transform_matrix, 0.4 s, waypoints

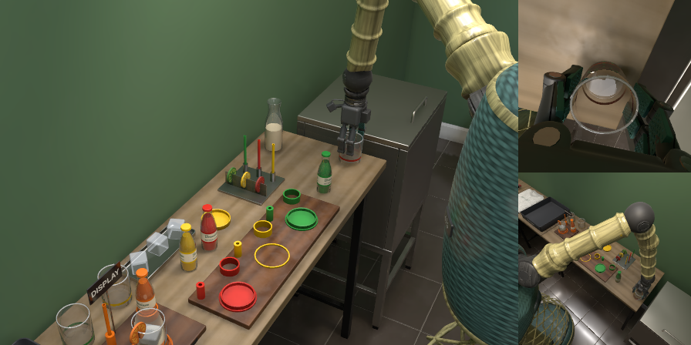R 329 -777 900, 0 0 -100, -42 -91 0, 69. Base. Camera 463 911 1946, 8 -82 -57, -100 -9 0
matrix: 0.909 -0.417 -0.001 0.329 -0.417 -0.909 0.002 -0.777 -0.001 -0.001 -1.000 0.900; gripper: 0.069
base: 0.000 0.000 0.000

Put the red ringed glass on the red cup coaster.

matrix: 0.908 -0.418 0.000 0.333 -0.418 -0.908 0.002 -0.771 -0.001 -0.002 -1.000 1.023; gripper: 0.061
